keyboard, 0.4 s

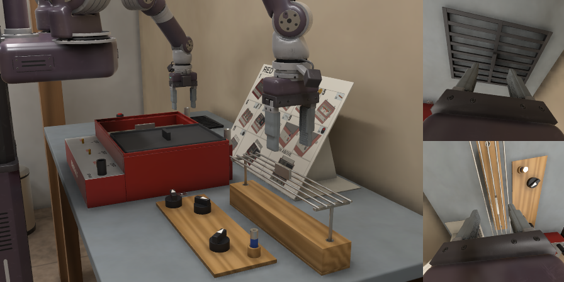R 144 250 888, 0 100 0, -90 0 -43, 64. L -109 359 1789, 0 100 -1, 92 1 38, 64. Base. Camera 439, 0 27 96, 100 2 0

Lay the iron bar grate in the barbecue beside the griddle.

L> a2 f26 w3 x34
